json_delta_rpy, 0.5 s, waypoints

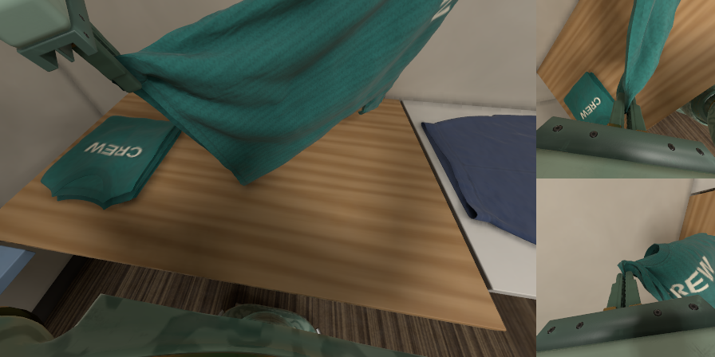R 675 -239 555, 91 8 -40, -38 -21 -90, 3. L 410 235 328, 40 0 -92, -78 -52 -34, 6. Base. Head 9 54. Camera 189 11 448, 58 9 -81, 15 -99 0

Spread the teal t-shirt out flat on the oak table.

{"right": {"position": {"x": -60.2, "y": -41.3, "z": -8.7}, "rotation": {"roll": 2.7, "pitch": 6.4, "yaw": -3.8}, "grip": 0.02}, "left": {"position": {"x": 15.3, "y": 33.7, "z": 71.0}, "rotation": {"roll": 5.7, "pitch": -8.6, "yaw": -11.4}, "grip": 0.03}, "base": {"forward": 0.0, "left": -0.1, "turn_left": 0.0}}
